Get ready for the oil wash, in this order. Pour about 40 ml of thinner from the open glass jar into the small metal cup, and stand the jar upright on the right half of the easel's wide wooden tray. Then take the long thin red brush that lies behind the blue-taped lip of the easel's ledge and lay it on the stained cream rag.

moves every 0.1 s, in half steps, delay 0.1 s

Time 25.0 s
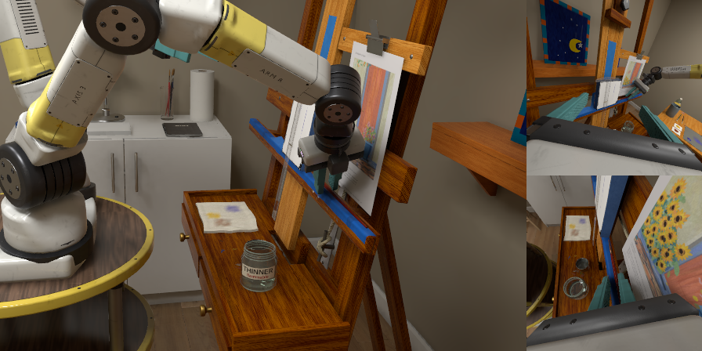C518 R533593529506579562594475523019e450508465 L465542611582524448448494415110e355488588

hold
hold
hold
hold
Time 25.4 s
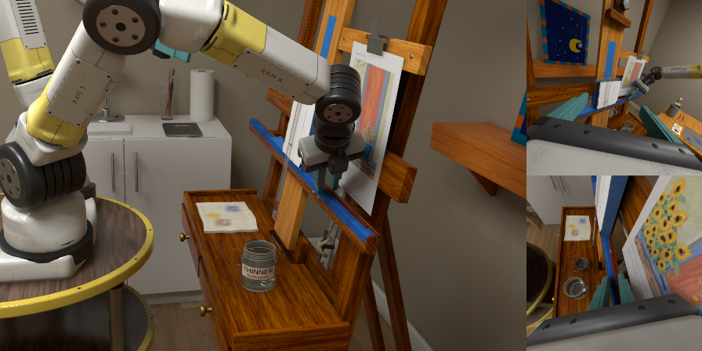C518 R533593529506579562594475523019e450508465 L465542611582524448448494415110e355488588

hold
hold
hold
hold
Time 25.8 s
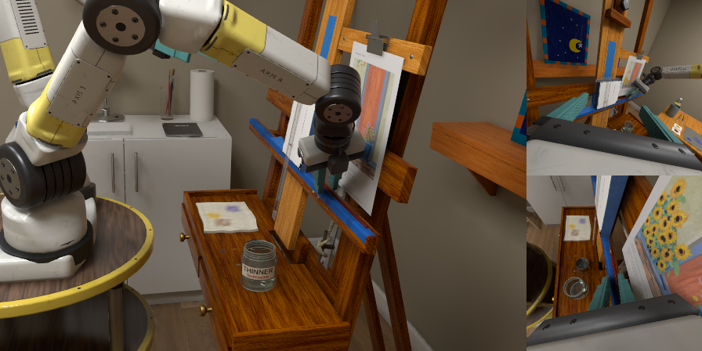C518 R533593529506579562594475523019e450508465 L465542611582524448448494415110e355488588

hold
hold
hold
hold
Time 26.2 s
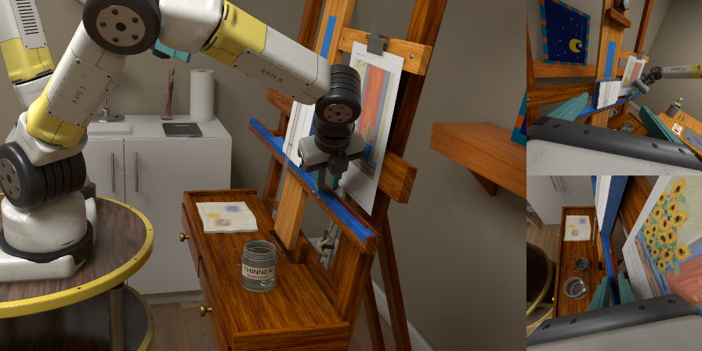C518 R533593529506579562594475523019e450508465 L465542611582524448448494415110e355488588

hold
hold
hold
hold
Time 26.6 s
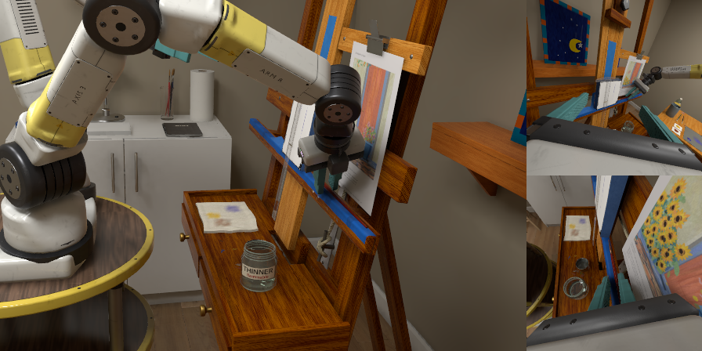C518 R533593529506579562594475523019e450508465 L465542611582524448448494415110e355488588

hold
hold
hold
hold
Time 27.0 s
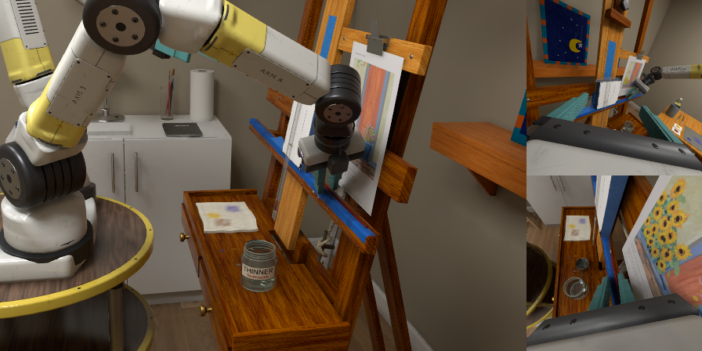C518 R533593529506579562594475523019e450508465 L465542611582524448448494415110e355488588

hold
hold
hold
hold
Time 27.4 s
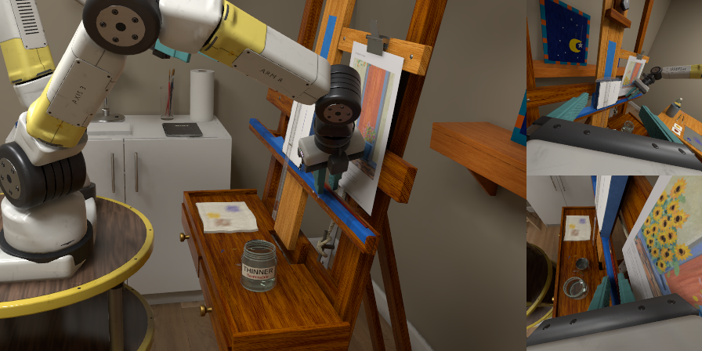C518 R533593529506579562594475523019e450508465 L465542611582524448448494415110e355488588

hold
hold
hold
hold
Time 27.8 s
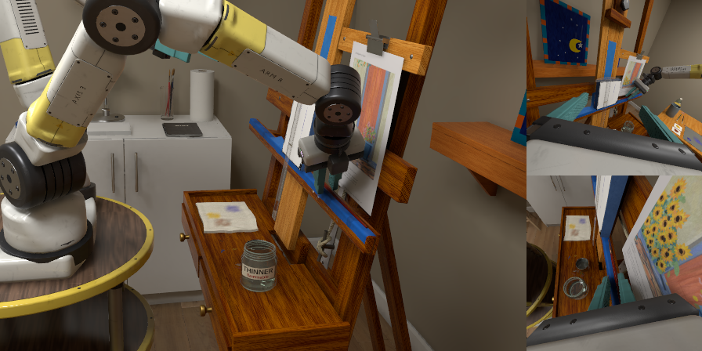C518 R533593529506579562594475523019e450508465 L465542611582524448448494415110e355488588

hold
hold
hold
hold
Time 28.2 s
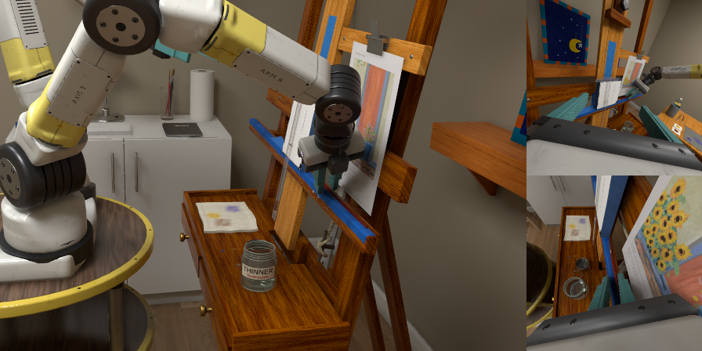C518 R533593529506579562594475523019e450508465 L465542611582524448448494415110e355488588

hold
hold
hold
hold
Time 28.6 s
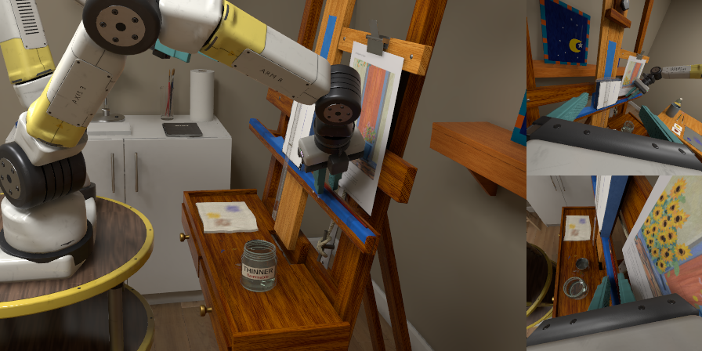C518 R533593529506579562594475523019e450508465 L465542611582524448448494415110e355488588

hold
hold
hold
hold
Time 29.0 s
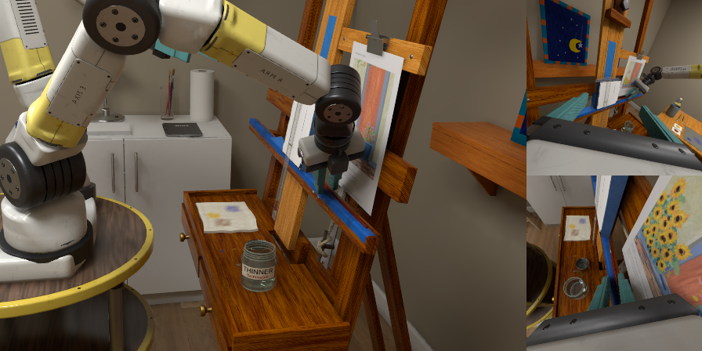C518 R533593529506579562594475523019e450508465 L465542611582524448448494415110e355488588

hold
hold
hold
hold
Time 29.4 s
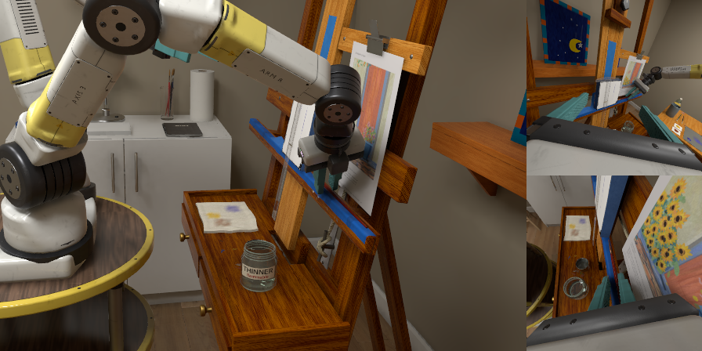C518 R533593529506579562594475523019e450508465 L465542611582524448448494415110e355488588

hold
hold
hold
hold
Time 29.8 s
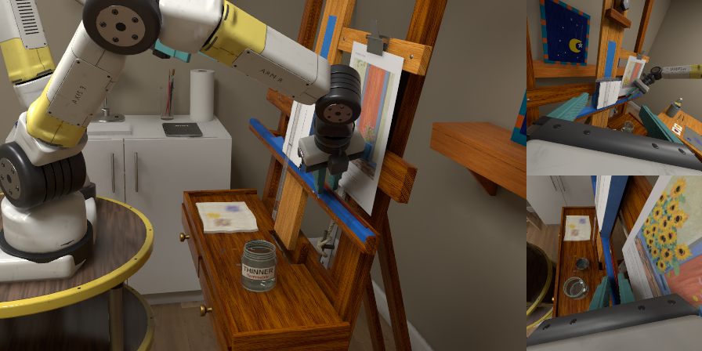C518 R533593529506579562594475523019e450508465 L465542611582524448448494415110e355488588

hold
hold
hold
hold
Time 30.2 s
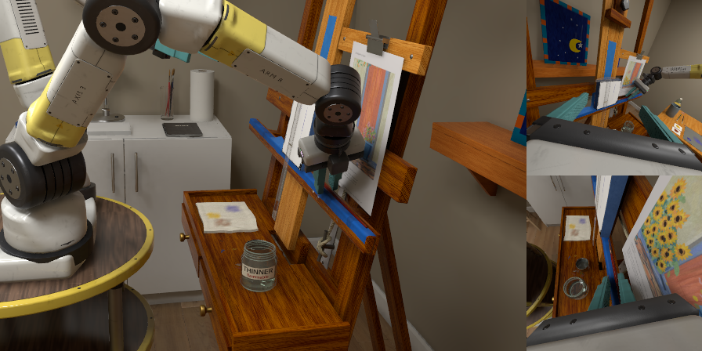C518 R533593529506579562594475523019e450508465 L465542611582524448448494415110e355488588

hold
hold
hold
hold
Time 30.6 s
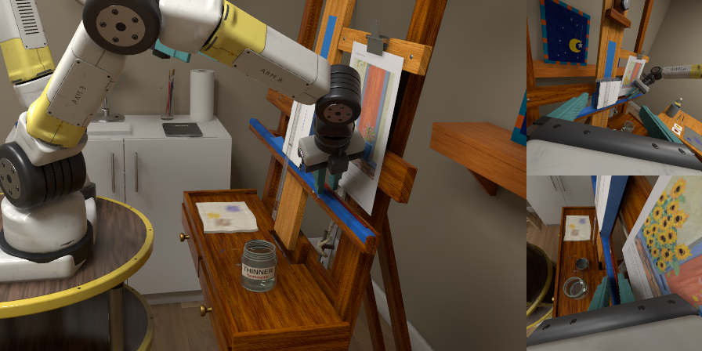C518 R533593529506579562594475523019e450508465 L465542611582524448448494415110e355488588

hold
hold
hold
hold
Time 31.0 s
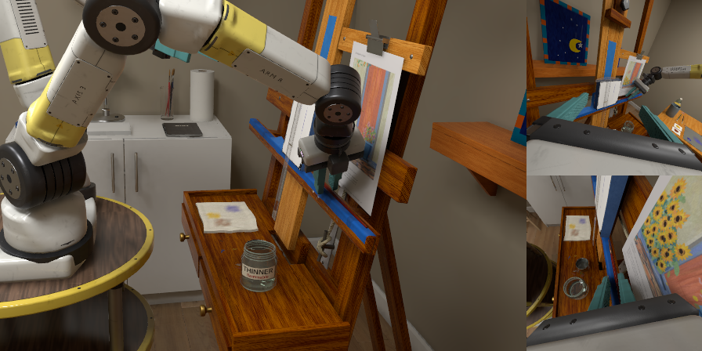C518 R533593529506579562594475523019e450508465 L465542611582524448448494415110e355488588

hold
hold
hold
hold
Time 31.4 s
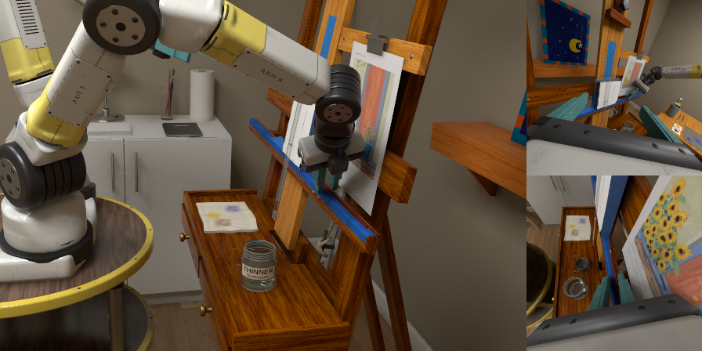C518 R533593529506579562594475523019e450508465 L465542611582524448448494415110e355488588

hold
hold
hold
hold
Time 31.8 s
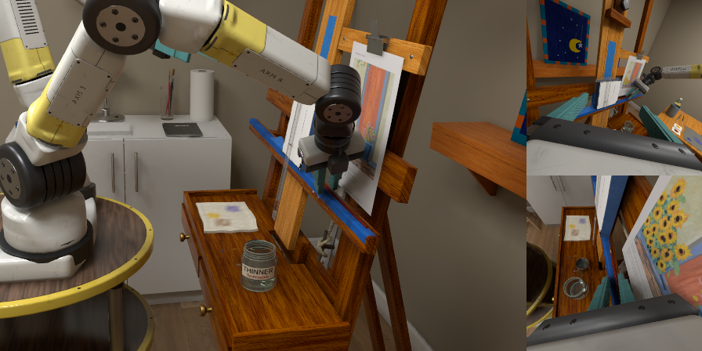C518 R533593529506579562594475523019e450508465 L465542611582524448448494415110e355488588

hold
hold
hold
hold
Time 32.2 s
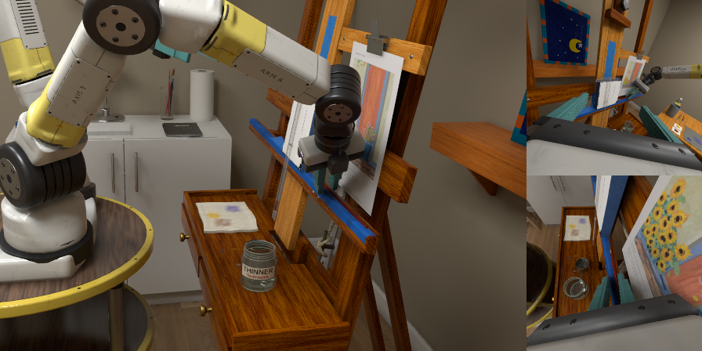C518 R533593529506579562594475523019e450508465 L465542611582524448448494415110e355488588

hold
hold
hold
hold
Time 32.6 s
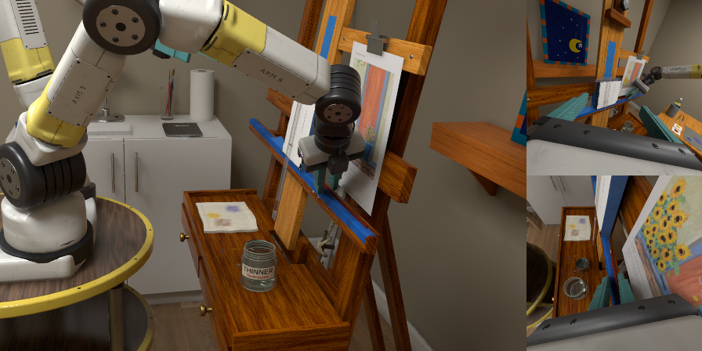C518 R533593529506579562594475523019e450508465 L465542611582524448448494415110e355488588

hold
hold
hold
hold
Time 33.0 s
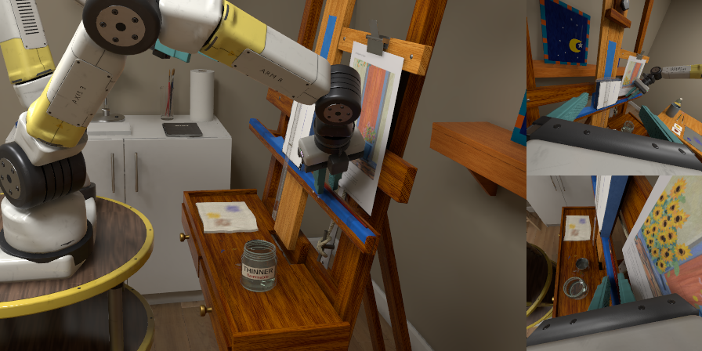C518 R533593529506579562594475523019e450508465 L465542611582524448448494415110e355488588

hold
hold
hold
hold
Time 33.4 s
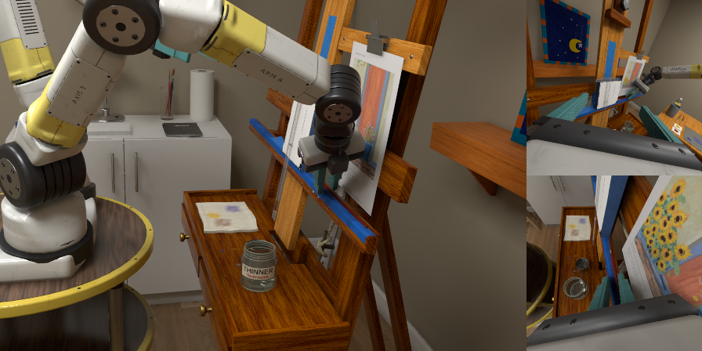C518 R533593529506579562594475523019e450508465 L465542611582524448448494415110e355488588

hold
hold
hold
hold
